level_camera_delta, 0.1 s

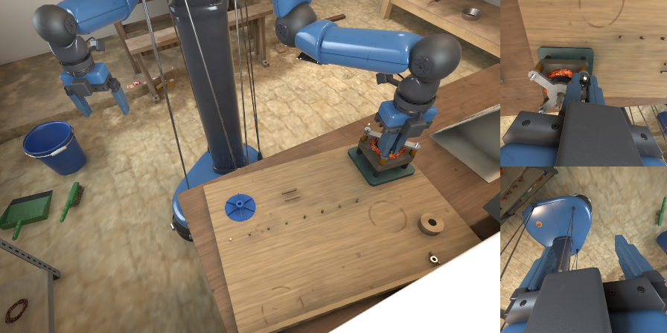R -414 478 586, 0 100 0, -100 0 -3, 94. L 286 502 433, -1 100 0, -99 -1 -14, 13. Base. Camera 635, -5 79 62, 100 6 0

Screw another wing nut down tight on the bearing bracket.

R500500500 L500506500499503499495 B500500500
